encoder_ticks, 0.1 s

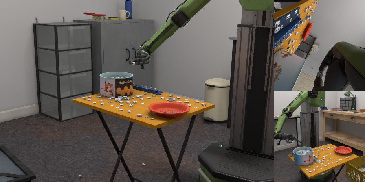R joints -24 50 36 85 -37, 287 -565 137, 96 -23 -13, 25 97 8, 8, tips 17 30 107, 18 62 109, 6 44 71, -10 41 63. Torso joints 657. Base. Camera 1832 439 444, -82 -52 -24, -54 84 1
1773,2622,2458,3011,1625,8,17,30,107,18,62,109,6,44,71,-10,41,63,657,0,0,2048

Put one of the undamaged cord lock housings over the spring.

1773,2622,2459,3010,1625,6,17,32,106,18,60,108,6,44,71,-10,41,63,633,0,0,2048
